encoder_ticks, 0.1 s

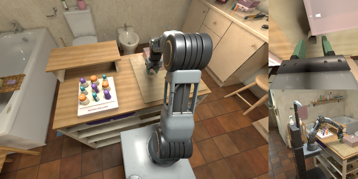R joints 10 26 102 0 53 -12, 511 -78 70, 0 1 -100, 3 -100 -1, 49. Torso joints 443. Base. Camera 10 152 620, 56 -12 -82, -20 -98 0
2161,2340,3204,2052,2649,1915,49,443,0,0,2048

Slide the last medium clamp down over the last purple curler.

2161,2363,3216,2052,2614,1915,49,443,0,0,2048
